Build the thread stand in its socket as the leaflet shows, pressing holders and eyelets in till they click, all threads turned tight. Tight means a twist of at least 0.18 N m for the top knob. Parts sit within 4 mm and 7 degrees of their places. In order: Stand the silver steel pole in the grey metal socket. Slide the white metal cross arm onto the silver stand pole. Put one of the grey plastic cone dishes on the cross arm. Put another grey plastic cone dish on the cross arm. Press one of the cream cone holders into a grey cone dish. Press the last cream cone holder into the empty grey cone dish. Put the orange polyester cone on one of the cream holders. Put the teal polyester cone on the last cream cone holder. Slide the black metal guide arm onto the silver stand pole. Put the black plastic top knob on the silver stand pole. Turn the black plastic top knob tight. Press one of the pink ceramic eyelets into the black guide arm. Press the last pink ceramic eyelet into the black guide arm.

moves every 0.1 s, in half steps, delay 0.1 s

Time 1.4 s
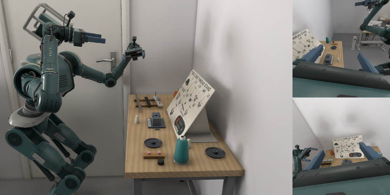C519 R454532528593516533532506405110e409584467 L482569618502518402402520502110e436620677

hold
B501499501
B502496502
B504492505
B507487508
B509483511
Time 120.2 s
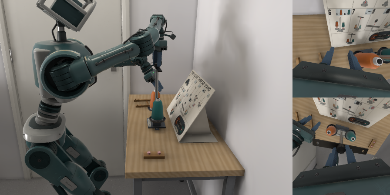C519 R516569560501600501541500409027e498532489 L525614602557580483472500404044e427582644

R501504502501616502500
R501504502501614502500
R500504500501614502500e497488500
R500504500501614502500
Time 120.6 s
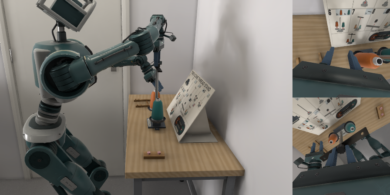C519 R516569560501600501461501408027e497530489 L525614602557580483472500404044e427582644

R500504500501616502500
R500504500500616503500e494488500
R500504500500614503500
R500504500501614502500
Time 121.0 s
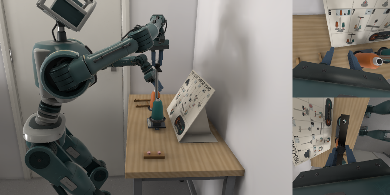C519 R516569560501600501406501466027e496528488 L525614602557580483472500404044e427582644

R497504500501614502500e494486500
R499504498500614503500
R497502500500614503500
R497502500500614503500e493486501
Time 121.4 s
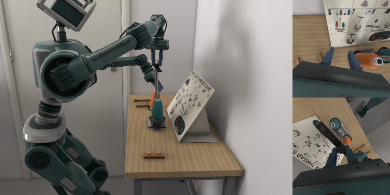C519 R516569560502600500411501546027e495525488 L525614602557580483472500404044e427582644

R497502500501614502500
R497502500501614502500e490482501
R498502501501614502500
R497502503501614502500
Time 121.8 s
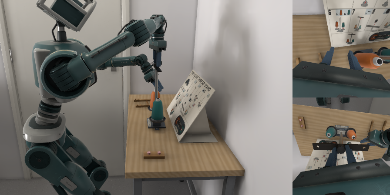C519 R516569560502600500474500597027e493522488 L525614602557581483472500404044e427582644

R497502503501614502500e490484503
R497502503501612502500
R497502503501612502500e486482502
R497502503501606502500
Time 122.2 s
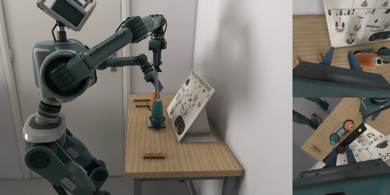C519 R516569560501600500552499585027e491518489 L525614602557580483472500404044e427582644

R497502503501570502500
R498502501
hold
hold
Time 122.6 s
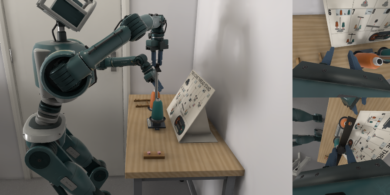C519 R516569560501600500581499558027e490516489 L525614602557581483472500404044e427582644

R497502500500502500511 L500500500500500500488
R497498500
R500486500
R503474495500498500500
R510472471497484500500e497486481
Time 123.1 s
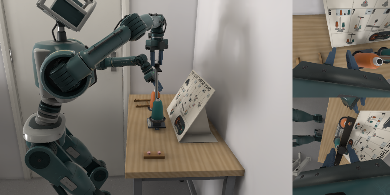C519 R516568560501600500582499557038e489516489 L525614602557581483472500404032e427582644

R520478439496468501500e507486455
R530490415493454501500e514492436
R534504404490444501500e519502426
R534512404487440500500e517506431
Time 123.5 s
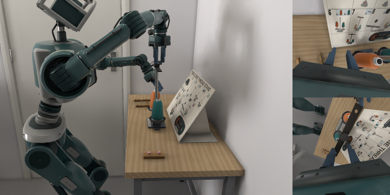C519 R520563549501600498569501573038e491514481 L525614602557580483472500404032e427582644

R532518411487440500500e515508437 L499498498
R530520417484440500500e512510446 L492492494
R529522423484438500500e510512453 L483482486
R531524427484438500500e507514455 L467464473500502497500
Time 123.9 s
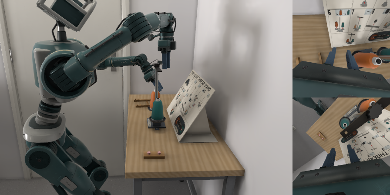C519 R527567530504599489531509595038e494515467 L525613602557581483472500404032e427582645

R531526427484440500500e507514455 L454448458499504496500
R531530427483440501500e505516454 L446444438499506496500
R532534426481440503500e504518452 L446450423499508496500
R534538425481440503500e504520452 L454472408500508497500
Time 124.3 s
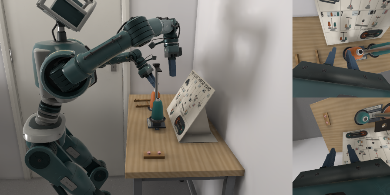C519 R533572515510598481488520597038e496518457 L516604593559579482469500405032e425579646

R535542424480440504500e503520451 L467492395500508497500
R537548419480442507500e501524452 L474508388500508497500
R538552418480442507500e500526450 L479516387500508497500
R537552419478442505500e497526450 L481518388500508497500
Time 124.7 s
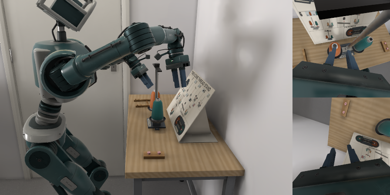C519 R541581499517595473448532579038e497523447 L508601572559578479464502407032e433582642

R535550421478442505500e494524453 L481518388500510497500
R534546422477442506500 L483522389499510498500
R532542426477442506500 L484524388499508498500
R530538430477442506500 L487528388499508498500
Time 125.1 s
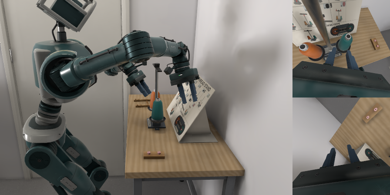C519 R548592482525591467419539545038e496528437 L505605548559577475458503409032e448589629

R527536433477442506500 L491532390499510498500
R524534435477442506500 L492534391499510498500
R524530438477442506500 L494536393499510498500
R524528438477442506500e478530448 L497540393497510500500
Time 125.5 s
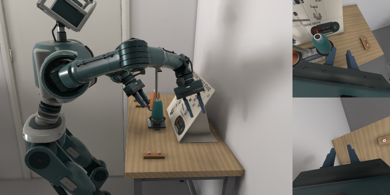C519 R554600468535587465407538501038e493533427 L503611525558576471452503412032e460595611

R521528441477442506500e475538445 L499542393497510500500
R519526442477442506500e471538446 L501546395497510500500
R519524445475442505500e467530452 L502546397497510500500
R518522446475442505500e465536451 L502548397497510500500
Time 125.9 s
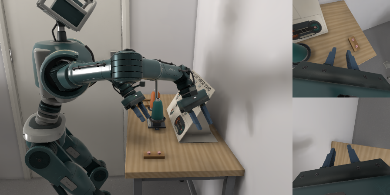C519 R559606455546583469415530456038e488540416 L503620502556575466446502416032e465600593

R516522447477442506500 L503548398498510501500
R518524446477442506500 L506550411500512503500
R519524448477442506500 L509552430501512504500
R516522450478444505500e463526466 L510546463504510507500
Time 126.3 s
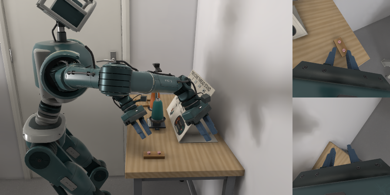C519 R563611444554581476441517421038e481546407 L504630481553575461440501420032e466603576

R514520452480448504500e468526472 L511534488505508506500
R510516463484460503500 L508520501504506505500
R508510478488474502500
R502504490494488502500
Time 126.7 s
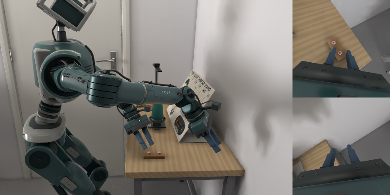C519 R566615435559580486473503404038e474551401 L506638476547579460436500424032e465603572

R500502497498496501500
R500500500
hold
hold
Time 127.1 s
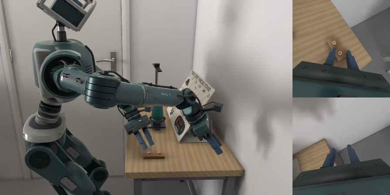C519 R566616434559580487478500402038e474551400 L506638477547579460435500424032e465603572

L500506500
L502514499
L505524496
L506528495
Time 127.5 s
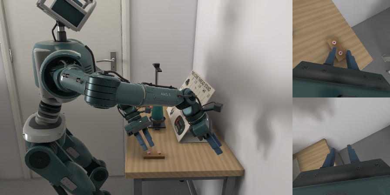C519 R566616434559580487478500402038e474551400 L506640476547579460435500424032e465603572

L505526496
L502518496
hold
hold
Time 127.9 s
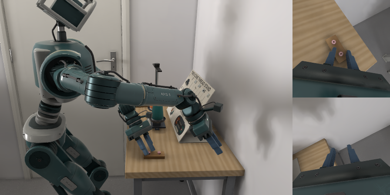C519 R566616434559580487478500402038e474551400 L507645476547579460435500424032e464604571

L500500500
hold
L500500500500500500468
hold
L500500500
hold
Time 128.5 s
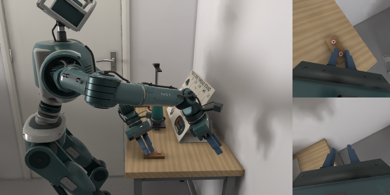C519 R566616434559580487478500402038e474551400 L507645476547579460435500424017e464605571

hold
hold
L500498500
L500486500
L501470504
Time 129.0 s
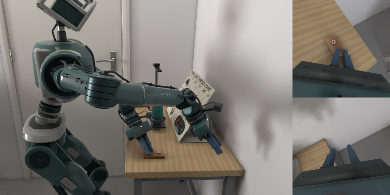C519 R566616434559580487478500402038e474551400 L507645476547579460435500424013e464605571

L501450523500494500500
L502434546500488500500
L504420564498484501500
L506414573500484503500
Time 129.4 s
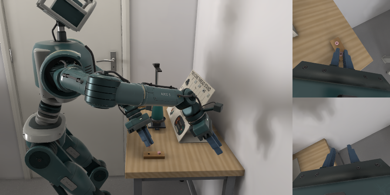C519 R566616434559580487478500402038e474551400 L507635480549579462438500421013e466602574

L506410576501484502500
L505408571501484502500
L506406566501486502500
L505402561501488502500
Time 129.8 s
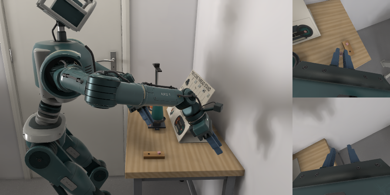C519 R566616434559580487478500402038e474551400 L508616495552579467448499415013e469596584

L505400559500490500500
L507398555500492500500e520442527
L508398556500492500500e522420536
L508400559500492500500e518414540
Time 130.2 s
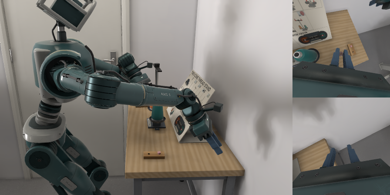C519 R566616434559580487478500402038e474551400 L509595508554579471454499411013e472586590

L508406566500490500500e508412550
L511410572500488500500e499410555
L514416579500486500500e489414561
L517422582500486500500e480416566
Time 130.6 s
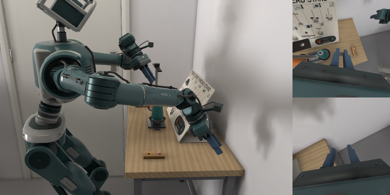C519 R566616434559580487478500402038e474552400 L510575521556579475460499408013e474568601

L521436581500484500500e475434555
L524454572502482499500
L517490546502488499500
L509514516
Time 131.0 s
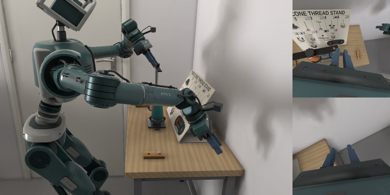C519 R566616434559580487478500402038e474551401 L514562538559579482471499404013e470555613

L501520502500498500500
hold
hold
hold
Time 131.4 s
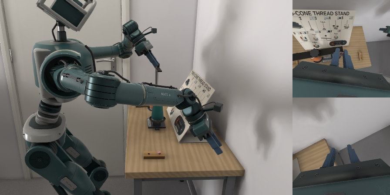C519 R566616434559580487478500402038e474551400 L515564540559579484474500403013e469556614

L508502501
L518502503
L521504503
L518504503500500497500
L513508503
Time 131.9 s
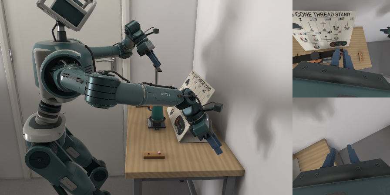C519 R566616434559580487478500402038e474551400 L518564541559579484474500403013e469557614

L506512500
L500516500
L500514500
L500510500
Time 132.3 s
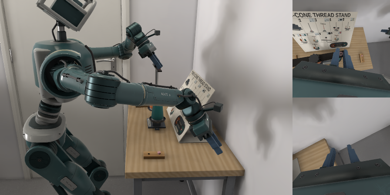C519 R566616434559580487478500402038e474551400 L519567541560578484474500403013e469558614

hold
hold
hold
L501514502
L501522502
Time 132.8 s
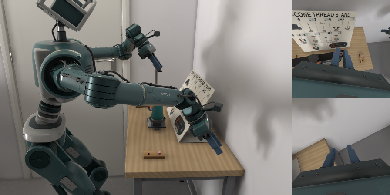C519 R566616434559580487478500402038e474551400 L519567541561578484474500403013e469559615

L500530503
L501536504
L501538504
L502536506
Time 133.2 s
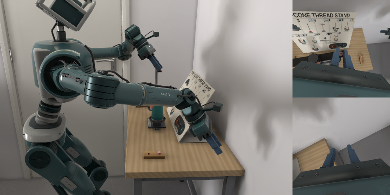C519 R566615433559580487478501402038e474551400 L519568540563576483474500404013e468560615

L502528506
L502520506503500510500
L501512507
L500504506502504506500
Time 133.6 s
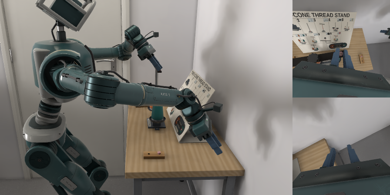C519 R566616433559580487478501402038e474551400 L519568540562576483473500404013e468560615

L495502504501506504500
L494504502501508504500
L496504501503506503500
hold
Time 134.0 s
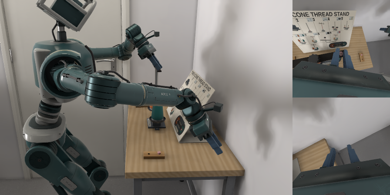C519 R566616434559580487478500402038e474551401 L519567541560578481470500405013e468560616

hold
R500500500500500500494 L498504501501500502519
R498500501 L496500501
R491504508500498500500 L493490504
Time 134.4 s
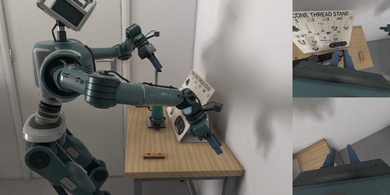C519 R566616434559580487478500402033e474551400 L519567541560578481469500405019e468560616

R481510518500496500500 L486482509
R465518532500492503500 L467496525500490503500
R449526548500488503500 L448522544498480504500
R435534562500484503500 L438546560500474506500e464510551
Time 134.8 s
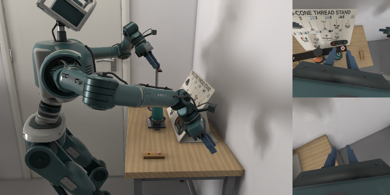C519 R561618439558581490483500402032e473552400 L513566544559579483473500404032e467558617

R427538569500482503500 L437558571501470504500e452504561
R426538570501482504500e493518495 L443566579501470504500e443512563
R424536569501484504500 L453572581500472506500
R424538569500484506500 L469576584501474507500
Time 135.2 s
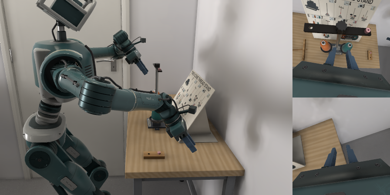C519 R545626452557582497495500400032e471555398 L501579559559580496494499400032e457561629

R426538570498482504500 L481574586501474504500
R424540571501482504500 L494576586501478504500
R426538570501482504500 L505576587500480503500
R432534565501484504500 L519574585501484502500
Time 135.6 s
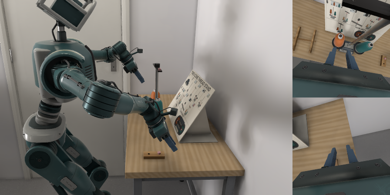C519 R529634467555584504507500400032e473558400 L497595577556582506511499401032e442569641

R440530556500486503500e533508524 L527572585501486502500
R455522540500490503500 L531566578501488502500
R474514525501494502500 L531558568500490500500
R486508512501496502500 L524540548500494500500
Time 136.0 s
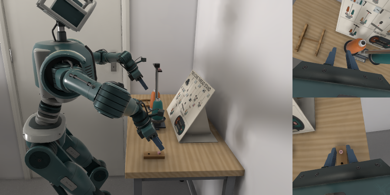C519 R517639477553585509516500401032e479560404 L503609594555583512521499402032e428573647

L516524531500496500500
L507512515
hold
hold
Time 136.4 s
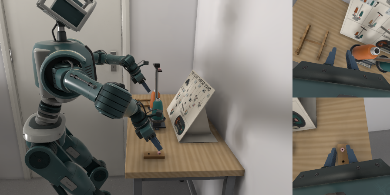C519 R516640478552585510517501402032e480560405 L506614600554583513524499403032e424575648

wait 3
R502500499 L500498497
hold
L502500499
hold
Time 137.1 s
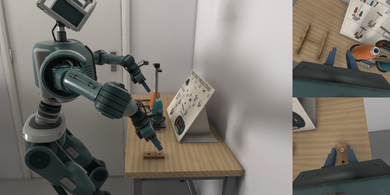C519 R516640478552585510517501402032e480560405 L506614600554583513524499403032e424575647

hold
R501506502
R503514500
R506524500
R506530500
